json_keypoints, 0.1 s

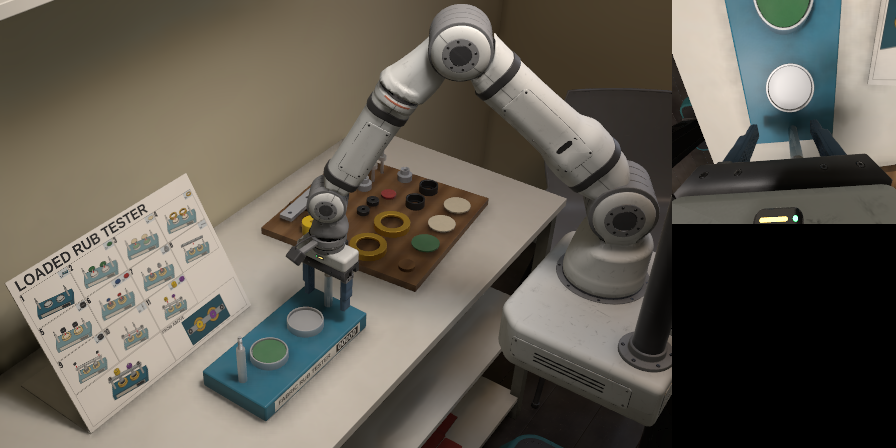R 495 250 87, 1 0 -100, 100 0 1, 74. Base. Camera -287 1306 1203, 47 -66 -58, -81 -59 1
{"arm": {"points": [494.7, 249.1, 207.4, 448.6, 249.7, 87.2, 542.1, 249.5, 87.7]}, "base": [0.0, 0.0, 0.000]}

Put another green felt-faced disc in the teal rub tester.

{"arm": {"points": [489.0, 191.5, 209.2, 443.2, 191.3, 88.8, 536.7, 191.1, 89.5]}, "base": [0.2, 0.0, 0.000]}
